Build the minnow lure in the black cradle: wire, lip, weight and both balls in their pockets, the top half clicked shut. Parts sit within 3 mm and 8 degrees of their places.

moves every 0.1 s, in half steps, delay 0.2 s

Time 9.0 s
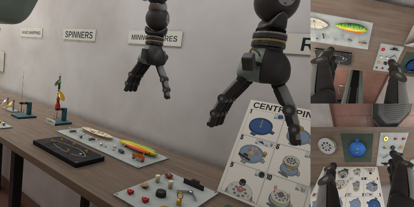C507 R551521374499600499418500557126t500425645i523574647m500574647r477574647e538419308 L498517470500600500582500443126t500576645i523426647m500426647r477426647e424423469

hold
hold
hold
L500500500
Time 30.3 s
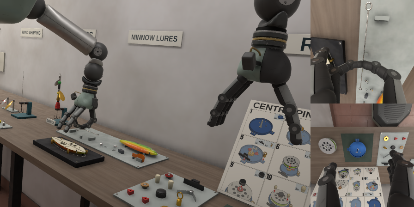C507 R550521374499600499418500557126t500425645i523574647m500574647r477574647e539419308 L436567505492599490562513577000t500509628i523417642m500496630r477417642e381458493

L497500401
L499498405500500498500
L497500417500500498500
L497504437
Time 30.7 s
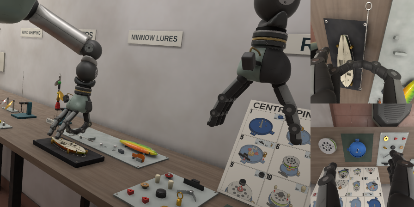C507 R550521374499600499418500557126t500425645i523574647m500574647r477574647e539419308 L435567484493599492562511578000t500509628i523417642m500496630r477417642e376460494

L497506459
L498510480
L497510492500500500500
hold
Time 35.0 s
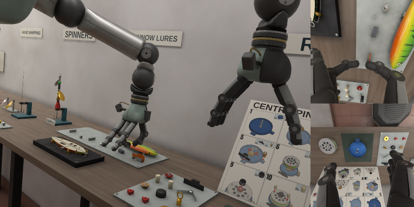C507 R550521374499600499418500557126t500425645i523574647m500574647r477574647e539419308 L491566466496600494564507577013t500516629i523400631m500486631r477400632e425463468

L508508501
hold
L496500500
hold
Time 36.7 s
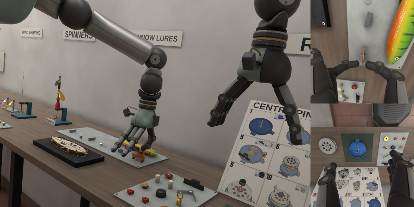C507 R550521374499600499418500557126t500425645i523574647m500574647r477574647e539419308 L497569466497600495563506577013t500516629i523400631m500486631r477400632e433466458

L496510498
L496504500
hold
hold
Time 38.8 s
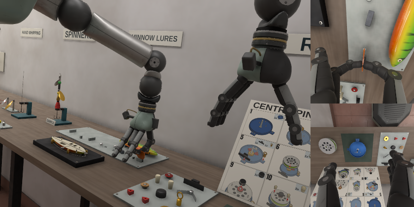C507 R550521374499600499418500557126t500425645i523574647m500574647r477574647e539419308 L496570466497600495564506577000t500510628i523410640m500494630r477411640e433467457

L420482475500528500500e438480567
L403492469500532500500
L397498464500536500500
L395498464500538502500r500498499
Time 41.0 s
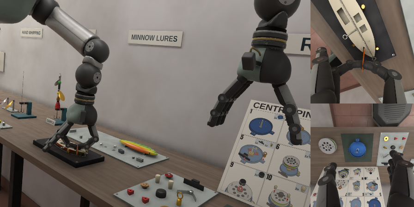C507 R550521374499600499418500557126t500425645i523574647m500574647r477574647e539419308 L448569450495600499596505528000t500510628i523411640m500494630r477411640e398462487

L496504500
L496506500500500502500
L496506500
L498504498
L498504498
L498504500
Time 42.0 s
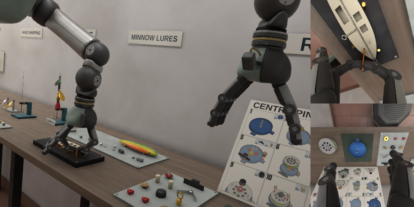C507 R550521374499600499418500557126t500425645i523574647m500574647r477574647e539419308 L448571450494600499596506528000t500510628i523411640m500494630r477411640e399463486

hold
hold
Lt500498499m500504498
Lt500499500m500501500
Lt500501500m500499500
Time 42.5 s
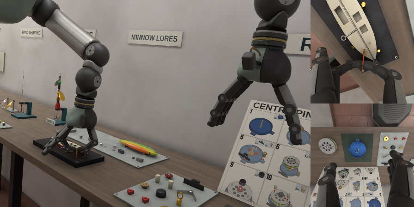C507 R550521374499600499418500557126t500425645i523574647m500574647r477574647e539419308 L448572451494600499596506528000t500510628i523411640m500494630r477411640e399464486

hold
Lt500502499m500499499
Lt500502500
Lt500506500i500499499m500495500r500499499
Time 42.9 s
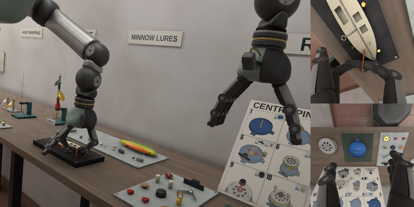C507 R550521374499600499418500557126t500425645i523574647m500574647r477574647e539419308 L448572451494600499596506528000t500511629i523411640m500493631r477411640e399464486

Lt500508500i500493495m500490500r500493495
Lt500507500i500494496r500489492
Lt500504500i500489492r500490492
Lt500501500
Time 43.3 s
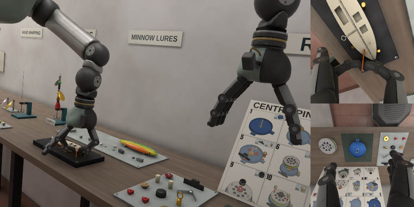C507 R550521374499600499418500557126t500425645i523574647m500574647r477574647e539419308 L448572451494600499596506528010t500516629i523411640m500488631r477410639e399464486

Li500493494r500496497
L498492500i500496497
L498482500i500496496r500496496
L503470506500498500500r500497497
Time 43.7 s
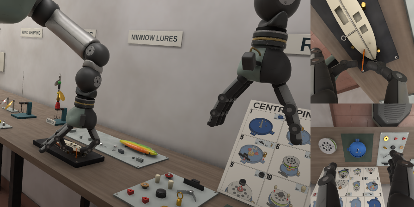C507 R550521374499600499418500557126t500425645i523574647m500574647r477574647e539419308 L448572451494600499596506528019t500519628i523402633m500483631r477402634e399464486

L514458516500494498500
L531460532500488498500e510470503
L549478550500482500500e519480496
L563490564500476500500e527492489
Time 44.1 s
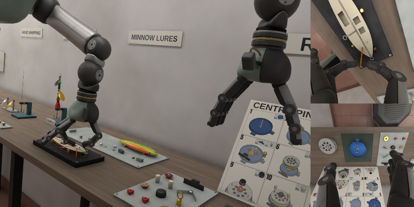C507 R550521374499600499418500557126t500425645i523574647m500574647r477574647e539419308 L449565452494600499595506530019t500519629i523398630m500483631r477398630e398460488

L569498568500474498500e534498484
L573504571500474498500
L571512570500474498500
L561524563500476498500
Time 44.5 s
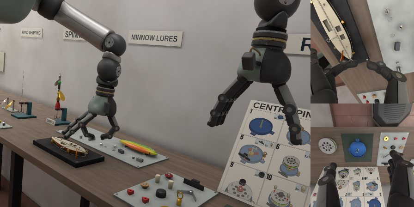C507 R550521374499600499418500557126t500425645i523574647m500574647r477574647e539418308 L463563465495600498589505545019t500519629i523398629m500483631r477398629e404457486

L548534552502482498500
L532536534502488498500
L514524516
L501514506500498498500
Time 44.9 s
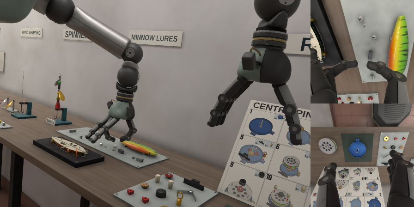C507 R550521374499600499418500557126t500425645i523574647m500574647r477574647e539418308 L477568479496600496580505560019t500519629i523398629m500483631r477398629e415461478

hold
hold
L498498500
hold
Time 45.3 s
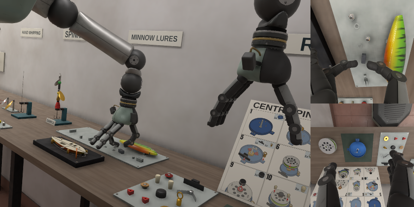C507 R550521374499600499418500557126t500425645i523574647m500574647r477574647e539418308 L479572481497600496578505562019t500519629i523398629m500483631r477398629e417464475

hold
L496510498502498500500
L496522498
L496522498500498500500
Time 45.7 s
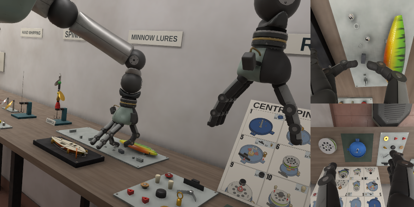C507 R550521374499600499418500557126t500425645i523574647m500574647r477574647e539418308 L479572481497600497578505562019t500519629i523398629m500483631r477398629e417464475

L498516500
L498508500
hold
hold
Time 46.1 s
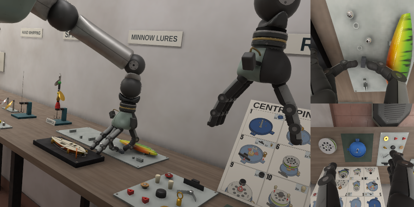C507 R550521374499600499418500557126t500425645i523574647m500574647r477574647e539418308 L479576481497600497577505563019t500519629i523398629m500483631r477398629e418467473

hold
hold
hold
L496498500
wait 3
L496498498t500497500m500503500
Lt500495500m500505500
L498498498m500505500
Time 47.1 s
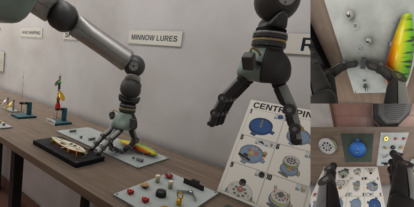C507 R550521374499600499418500557126t500425645i523574647m500574647r477574647e539418308 L479577481497600497577504563019t500519629i523398629m500483631r477398629e418467473

Lt500496500m500505500
Lt500497500m500505500
Lt500502500m500501500
Lt500500499i500501501m500503498r500501501
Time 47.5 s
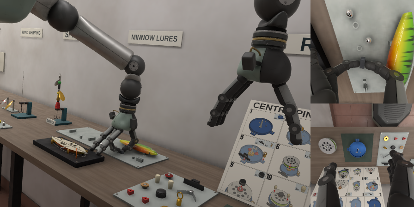C507 R550521374499600499418500557126t500425645i523574647m500574647r477574647e539418308 L479577481497600497577504563008t500514629i523398629m500488631r477398629e419467473

Lt500499498i500505504m500504497r500506505
L496494500i500506505
L496486500t500497499i500506505m500504498r500506505
L492474501i500506505r500506505
L484458496i500507505r500506505
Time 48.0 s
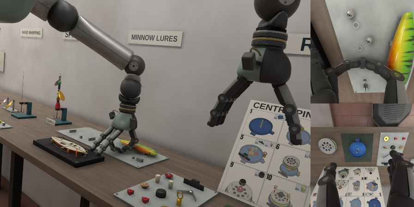C507 R550521374499600499418500557126t500425645i523574647m500574647r477574647e539418308 L479576481497600497577505563008t500515628i523401632m500490630r477401632e418467473

L467452492498496498500t500497499i500507504r500507505
L443460486496492496500i500507504r500505503
L420470481494490495500i500507504r500502501
L404484475493490495500r500503502
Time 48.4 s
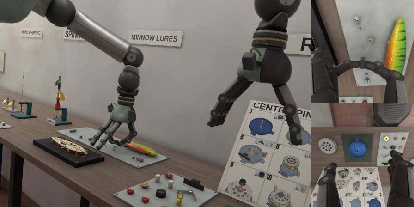C507 R550521374499600499418500557126t500425645i523574647m500574647r477574647e539418308 L476569480497600497577504564007t500514628i523409638m500490630r477408638e413462479

L394492474493488495500i500504503r500504502
L396498472493488495500e394498532
L396500472493488495500
L402500473493488495500i500502501r500503502
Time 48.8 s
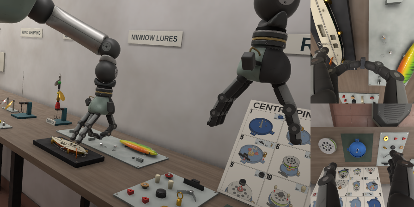C507 R550521374499600499418500557126t500425645i523574647m500574647r477574647e539418308 L457565476502600493571504570007t500514628i523415642m500489630r477413641e390461490

L414506476494490495500
L432516482496492496500
L457520487
L481518494498498500500r500500499
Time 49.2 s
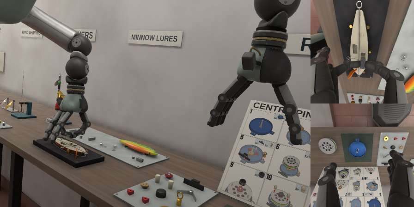C507 R550521374499600499418500557126t500425645i523574647m500574647r477574647e539419308 L436566470507599489565504576007t500514628i523418643m500489630r477416643e367461494

L494512497
L496506500r500500499
hold
hold
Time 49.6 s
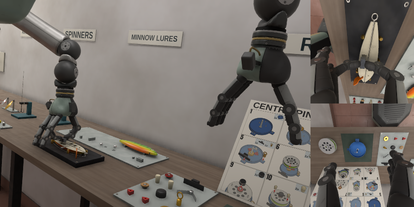C507 R550521374499600499418500557126t500425645i523574647m500574647r477574647e539419308 L431569469508599487563505577007t500514628i523418643m500489630r477418643e361463493

L498500500
L500502502500502500500
L500502502500504502500
L500504500
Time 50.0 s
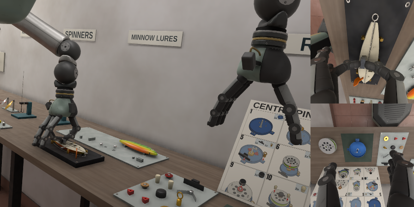C507 R550521374499600499418500557126t500425645i523574647m500574647r477574647e539419308 L431570469508599487563505577007t500514628i523418643m500489630r477418642e361464493

L500504500
L496504500
L496504502502502500500
L496502502502500502500
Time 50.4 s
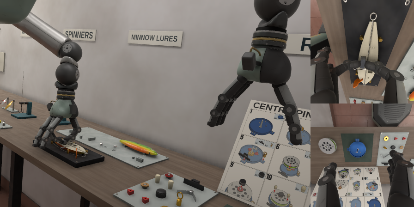C507 R550521374499600499418500557126t500425645i523574647m500574647r477574647e539419308 L431571469507599487564506576007t500514628i523418643m500489630r477418642e363464493

L496500500504500504500
L496502500507500507500
L498502500509500509500
L498498500500500500500
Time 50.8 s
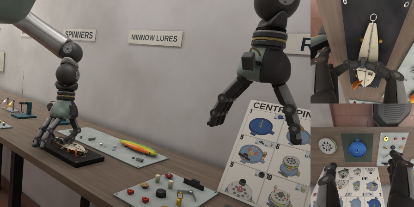C507 R550521374499600499418500557126t500425645i523574647m500574647r477574647e539419308 L430571469505599489565506576007t500514628i523418643m500490630r477418642e364464493

hold
hold
hold
hold
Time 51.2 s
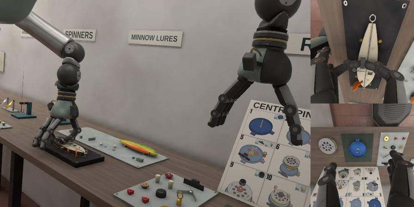C507 R550521374499600499418500557126t500425645i523574647m500574647r477574647e539419308 L430571469503599490564506576007t500514628i523418643m500489630r477418642e365464493

hold
hold
hold
L498500498502502502500
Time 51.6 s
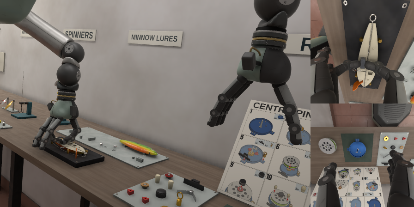C507 R550521374499600499418500557126t500425645i523574647m500574647r477574647e539419308 L431571469503599490564505576007t500514628i523418643m500489630r477418642e365464493

L498502498504504504500
L498500498507502507500
L498500498507500509500
L498500498505500507500
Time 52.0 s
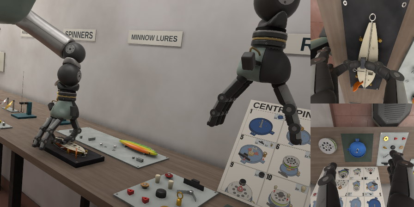C507 R550521374499600499418500557126t500425645i523574647m500574647r477574647e539419308 L431572469501600491565506575007t500514628i523418643m500489630r477418642e367464493

L498500500504500504500
hold
hold
hold
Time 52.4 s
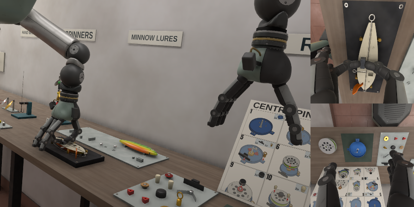C507 R550521374499600499418500557126t500425645i523574647m500574647r477574647e539419308 L431572469496600496565506576007t500514628i523418643m500489630r477418642e372464493

hold
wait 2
L498502500t500498499m500503499
Lt500499500m500501500
Lt500501500m500499500
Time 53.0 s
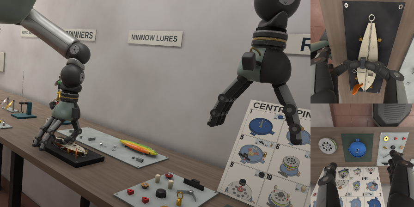C507 R550521374499600499418500557126t500425645i523574647m500574647r477574647e539419308 L431572469496600496565506576007t500514628i523418643m500489630r477418642e372464493

hold
Lt500502500
Lt500502501m500499500
Lt500505501m500497499
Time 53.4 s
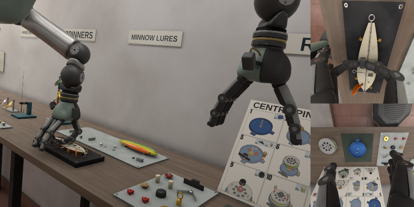C507 R550521374499600499418500557126t500425645i523574647m500574647r477574647e539419308 L431572469496600496565506576009t500514627i523418643m500488631r477418642e372465493

Lt500507502i500492496m500494500r500492496
Lt500508502i500486492r500486492
Lt500508502i500487491r500485491
L498498500i500489491m500499500r500489492
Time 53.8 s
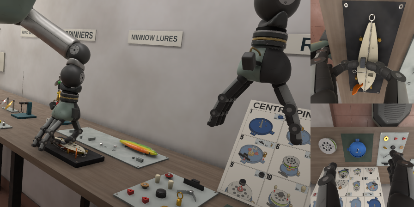C507 R550521374499600499418500557126t500425645i523574647m500574647r477574647e539419308 L431572469496600496565506576016t500517627i523413641m500484630r477413640e372465493

L498490500t500505502i500492493r500493494
L500480502500498500500t500504502i500494495
L507466509500488500500t500499501
L518462518502476498500t500496500r500498499
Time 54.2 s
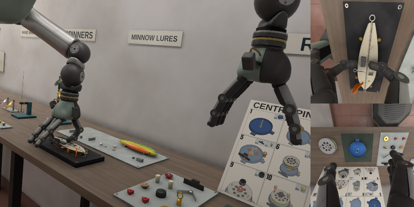C507 R550521374499600499418500557126t500425645i523574647m500574647r477574647e539419308 L431571469496600496565506576024t500524629i523400631m500482630r477400631e372464493

L536474534502458498500i500499499
L551490546502444498500
L564496558504432498500
L569500562504424498500r500499499
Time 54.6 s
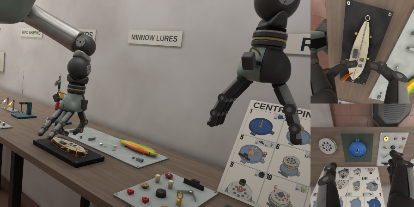C507 R550521374499600499418500557126t500425645i523574647m500574647r477574647e539419308 L437565475498600496545504589021t500521629i523398629m500482630r477398630e373462494

L567508562504424498500r500498498
L562518557504428498500
L549528546504442500500
L537534532504458500500
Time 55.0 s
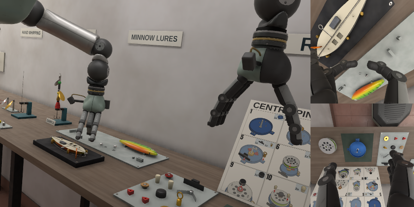C507 R550521374499600499418500557126t500425645i523574647m500574647r477574647e539419308 L452566488500600498491502600021t500520629i523398629m500482630r477399631e383464491

L518526516504478498500
L505516507502492498500
L500506502
hold
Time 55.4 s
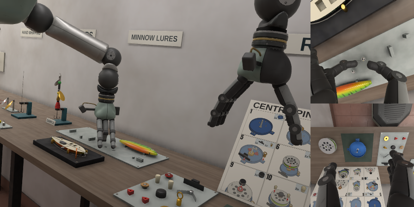C507 R550521374499600499418500557126t500425645i523574647m500574647r477574647e539419308 L459572494500600500465500594020t500520629i523398629m500482630r477399631e392469487

hold
L496500500
L496510500
L496520500500498500500
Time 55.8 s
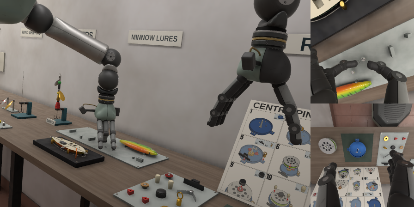C507 R550521374499600499418500557126t500425645i523574647m500574647r477574647e539419308 L460573495501600500464500593020t500520629i523398629m500482630r477399631e392470487

L496522500
L496516500
L498508500
hold
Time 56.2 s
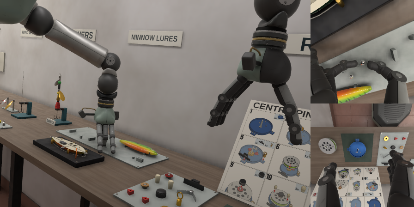C507 R550521374499600499418500557126t500425645i523574647m500574647r477574647e539419308 L459577495501600500464500593020t500520629i523398629m500482630r477399631e393472486

hold
Lt500498500m500502500r500498498
L496498498t500495500m500505500
hold
Lt500496500m500505500
Lt500497500m500505500
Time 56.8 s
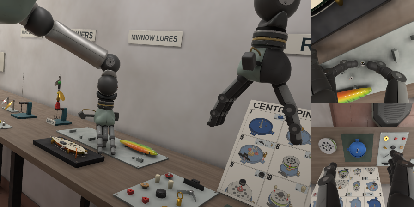C507 R550521374499600499418500557126t500425645i523574647m500574647r477574647e539419308 L459578495501600500464500593017t500518629i523398629m500484630r477400631e393472486

Lt500497500m500505500
Lt500501499m500501499
Lt500499498i500502502m500503497r500499499
L498498500t500498498i500505504m500504497r500503502
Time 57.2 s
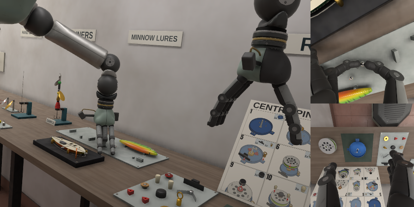C507 R550521374499600499418500557126t500425645i523574647m500574647r477574647e539419308 L459577495501600500464500593009t500515629i523398629m500489631r477400631e393472486

L498490500t500497498i500506505m500505498r500505504e508492501
L496480500t500497499i500506505m500504499r500506504e503482506
L491464493500504500500i500506505r500504503e491480511
L482450482500508500500i500507505m500504498
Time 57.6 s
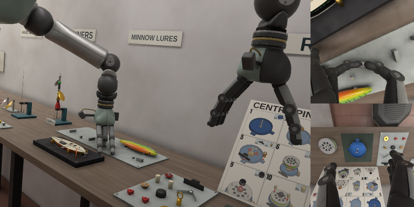C507 R550521374499600499418500557126t500425645i523574647m500574647r477574647e539419308 L459577495501600500464500593008t500515628i523402632m500490630r477404635e393471486

L466444466498514500500t500497499i500507504m500505498r500499499
L448448446496522500500i500507504
L435464432496530500500i500507504e439478519
L432480426494532499500e452472517
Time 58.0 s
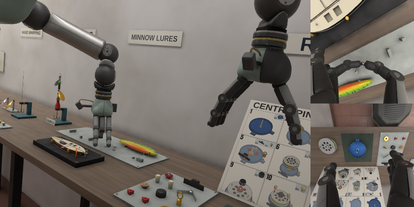C507 R550521374499600499418500557126t500425645i523574647m500574647r477574647e539419308 L455567490501600499470501595007t500515629i523410638m500490630r477411640e387466490

L437494431494528501500i500505503e465482510
L452506446496522500500e471496505
L468522466496514500500
L484532484498506502500
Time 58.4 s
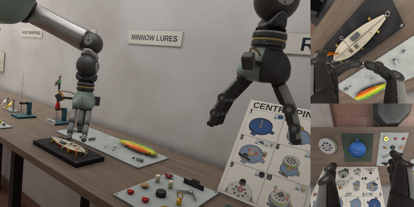C507 R550521374499600499418500557126t500425645i523574647m500574647r477574647e539419308 L442562476501600497491503600007t500515629i523416642m500490630r477413641e376462493

L493530495
L498518500
L498508498
L496502498
